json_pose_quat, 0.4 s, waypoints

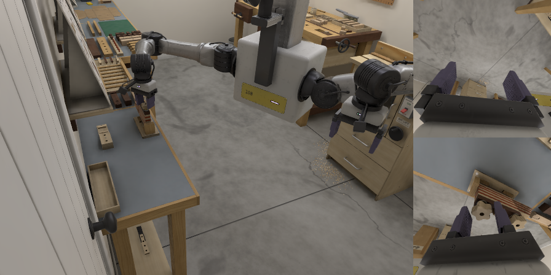R 391 -376 150, 0 0 -100, 18 -98 0, 46. L 322 410 316, 0 0 -100, 0 -100 0, 94. Base. Camera 1080 531 784, -62 -52 -59, -65 76 2
{"right": {"position": [0.391, -0.376, 0.150], "rotation": [0.001, -0.996, -0.093, -0.001], "gripper": 0.046}, "left": {"position": [0.322, 0.410, 0.316], "rotation": [0.000, 1.000, 0.001, 0.000], "gripper": 0.094}, "base": [0.000, 0.000, 0.000]}

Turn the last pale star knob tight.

{"right": {"position": [0.391, -0.378, 0.149], "rotation": [0.002, -0.967, -0.255, 0.000]}}
